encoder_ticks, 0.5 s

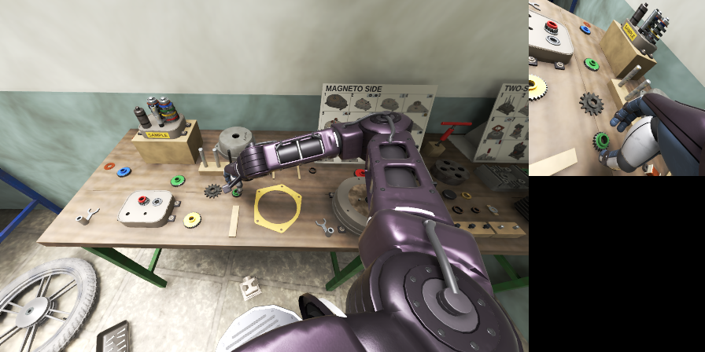R joints 85 53 -102 121 42 -61 75, 491 -126 87, 1 3 -100, 99 15 1, 34, tips 12 16 104, 20 62 105, 5 63 105, -8 34 56, -17 33 50. Torso joints 658. Base. Head -28 49. Camera 125 -30 556, 58 -32 -75, -48 -88 1
3017,2652,882,3425,2528,1353,2899,34,12,16,104,20,62,105,5,63,105,-8,34,56,-17,33,50,658,0,0,2048,1724,2602

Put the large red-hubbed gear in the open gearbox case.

3017,2652,882,3426,2528,1352,2900,34,12,16,104,20,62,105,5,63,105,-8,34,56,-17,33,50,658,-56,-110,2021,1724,2602
